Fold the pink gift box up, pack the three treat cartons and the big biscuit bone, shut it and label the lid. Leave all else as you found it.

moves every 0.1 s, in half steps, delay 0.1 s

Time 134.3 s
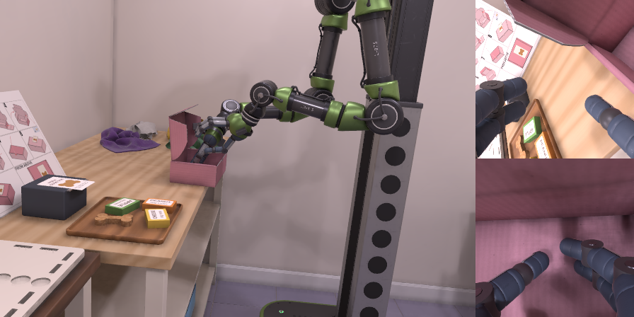C513 R468592632449585487503516599018t500486646i512513647m488530651e578532677 L478562584413549496544581540053t500536646i512467647m488466647e603528560

R460506448511506529500m500507500 L443552414540466458500t500503500i500496500m500496500
R454508464507504519500m500497500 L431560446534472466500
R442506483m500488500 L423562469530476470500t500505500i500495500m500495500
R430504497m500482499 L421558480525478472500t500503500i500497500m500497500
R420504506m500478498 L421550483525478472500t500506500i500494500m500494500
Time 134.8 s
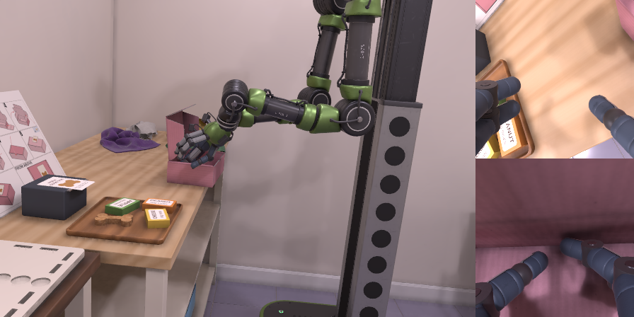C513 R458592624436577496505510599024t500485646i512513647m488540652e575532675 L467574570430572495550554568062t500540646i512461647m488461647e585532568

R413504510m500477496 L423542481525478472500t500503500i500497500m500497500
R420502511i500501500m500480495 L425534481525478472500t500506500i500494500m500494500
R437498508m500486495 L428526478524480473500t500503500i500496500m500497500
R480490504m500495498 L431518478524480473500t500506500i500494500m500494500
R527482497i500501500m500501500 L434510478524480473500t500503500m500496500
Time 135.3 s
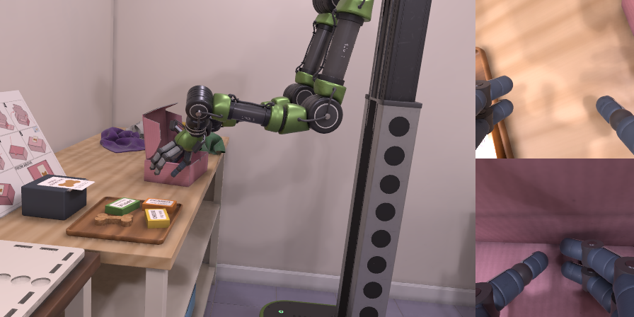C513 R443593626436576495504511599009t500485646i512513647m488511646e561530671 L451582567446584500548531582075t500547646i512455647m488455647e561531565

R571470496i500501500m500503501 L438500476525480472500t500506500i500494500m500494500
R596456498499500499500t500497500i500503500m500505501 L441492476525480472500t500504500i500496500
R595438511497500495500i500503500 L442484475524480473500t500506500i500494500m500494500
R585424525494500489500 L445480475523482475500
R571414537491502486500t500496500i500504500m500504500 L461482481517486481500
